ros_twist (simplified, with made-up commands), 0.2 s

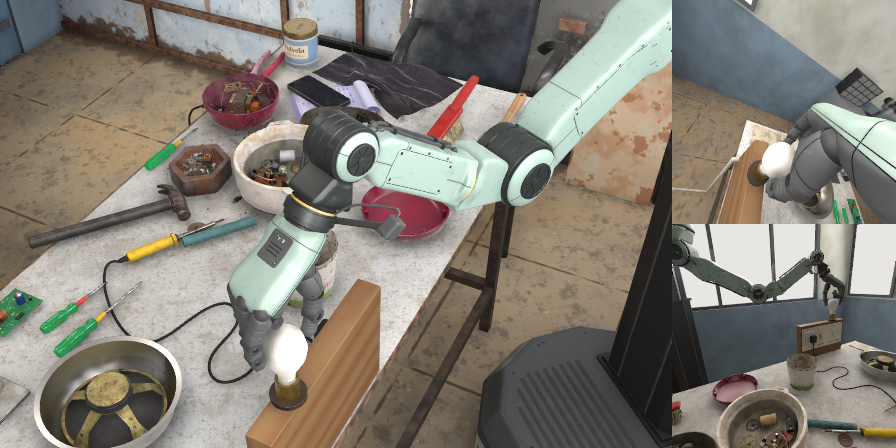R 803 285 306, -1 0 -100, 91 43 0, 40, tips 19 15 149, 19 97 150, 8 53 87, -13 48 78. Camera 922 969 1104, -20 -73 -66, -96 29 -2

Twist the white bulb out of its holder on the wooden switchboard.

twist: {linear: {x: -0.004, y: -0.001, z: 0.002}, angular: {x: 0.02, y: -0.04, z: -1.53}}
gripper: {position: 0.040}
thumb: {thumb_x: 0.000, thumb_y: 0.000, thumb_z: 0.000}
index: {index_x: 0.000, index_y: 0.000, index_z: 0.000}
middle: {middle_x: 0.000, middle_y: 0.000, middle_z: 0.000}
ring: {ring_x: 0.000, ring_y: 0.000, ring_z: 0.008}
